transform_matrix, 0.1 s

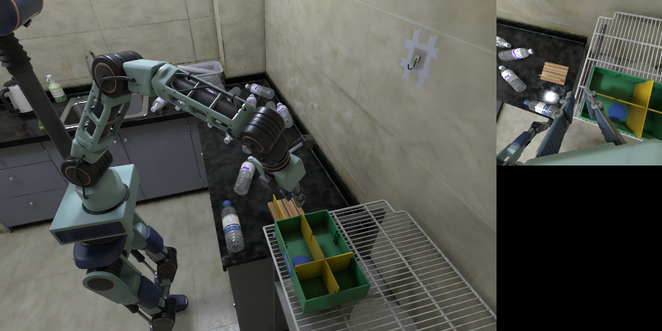R 597 -239 379, 31 20 -93, 56 -83 1, 24. Base. Camera 425 -744 941, 9 76 -65, 98 -17 -6
matrix: 0.766 0.560 0.315 0.597 0.522 -0.828 0.203 -0.239 0.374 0.009 -0.927 0.379; gripper: 0.024
base: 0.000 0.000 0.000

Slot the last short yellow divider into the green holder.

matrix: 0.681 0.683 0.265 0.598 0.637 -0.731 0.244 -0.198 0.361 0.003 -0.933 0.353; gripper: 0.025
